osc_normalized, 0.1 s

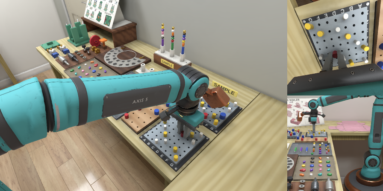R 576 -21 21, 0 0 -100, -8 100 0, 15. Camera 232 -296 565, 42 64 -65, 80 -59 -6

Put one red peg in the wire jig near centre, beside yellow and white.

[0.000, 0.000, 0.000, 0.000, 0.000, 0.000, 0.99]
